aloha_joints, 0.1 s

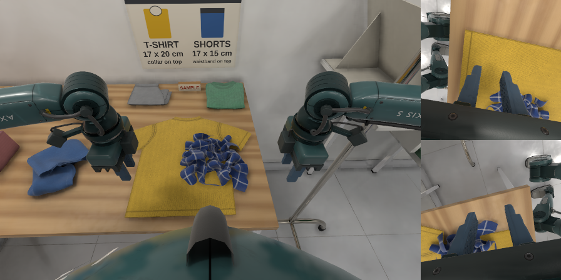R joints 88 52 -96 121 -96 84 -20, 380 -189 912, 0 -1 -100, -100 0 0, 40. L joints 85 54 -92 122 -97 86 -21, 377 195 915, 1 0 -100, 100 0 1, 28. Torso joints 390. Base. Head 0 48. Camera 108 0 1316, 67 0 -74, 0 -100 0
[1.476, 0.940, -1.610, 2.135, -1.687, 1.496, -0.367, 0.25, 1.531, 0.902, -1.679, 2.113, -1.671, 1.470, -0.349, 0.36, 0.390, 0.000, 0.000, 0.000, -0.001, 0.837]

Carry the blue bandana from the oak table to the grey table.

[1.473, 0.933, -1.609, 2.130, -1.688, 1.492, -0.365, 0.25, 1.527, 0.898, -1.679, 2.108, -1.672, 1.465, -0.350, 0.36, 0.390, 0.000, 0.000, 0.000, -0.001, 0.837]
